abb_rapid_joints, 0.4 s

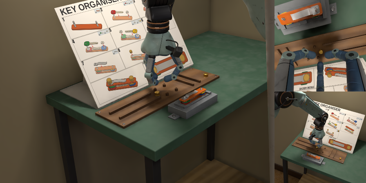R joints 24 42 84 5 47 -74, 520 -238 52, 2 1 -100, 69 73 2, 26, tips 0 -21 132, 18 11 133, -18 11 133. Torso joints 292. Base. Camera -171 484 495, 67 -61 -43, -70 -71 -6
MoveAbsJ [24.5,42.4,83.7,5.2,47.1,-74.3], vmax, fine, tool0;
g_MoveTo 25.9;
Set_thumb [0.0,-20.9,132.4];
Set_index [18.2,10.6,132.9];
Set_middle [-17.9,10.6,132.7];
Set_torso [291.5];
Set_base [0.0,0.0,0.0];

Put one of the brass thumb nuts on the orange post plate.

MoveAbsJ [23.8,45.4,81.1,4.2,46.7,-84.5], vmax, fine, tool0;
g_MoveTo 26.0;
Set_thumb [0.0,-21.0,133.1];
Set_index [18.3,10.7,132.8];
Set_middle [-18.0,10.7,132.6];
